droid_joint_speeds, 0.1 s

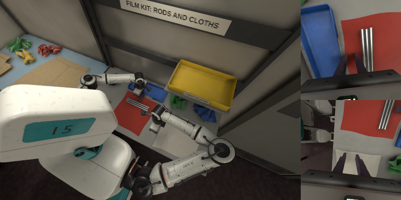R joints 118 46 -116 129 102 -74 -12, 338 -176 112, -1 0 -100, 100 -1 -1, 37. L joints 87 10 -101 63 -87 78 -38, 553 54 14, 0 0 -100, -100 1 0, 30. Torso joints 326. Base. Camera 77 -259 973, 44 22 -87, 43 -90 -1

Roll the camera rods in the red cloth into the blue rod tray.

[-0.01, -0.01, 0.00, -0.01, 0.00, 0.00, -0.01, 0.71, -0.03, 0.01, -0.01, -0.01, -0.01, -0.02, -0.02, 0.77, 0.000, 0.000, 0.000, 0.00]
